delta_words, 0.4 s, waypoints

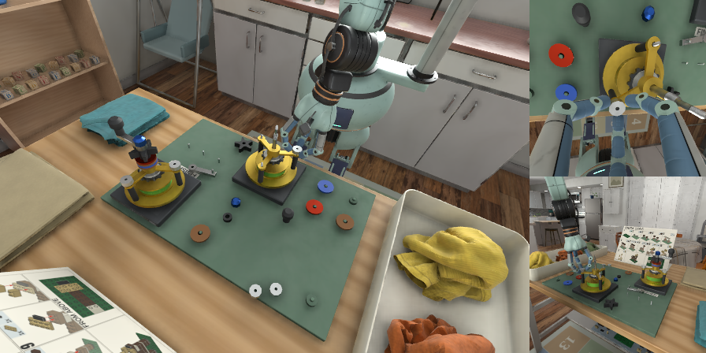R 117 433 484, -21 98 -1, -54 -11 83, 26, tips 0 -20 144, 18 10 145, -18 12 146. Base. Camera 553, 6 75 66, 100 -8 0

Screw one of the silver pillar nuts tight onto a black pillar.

R right 0 tipaway 0 open 6t500497503i503502501m497501500 B500500500
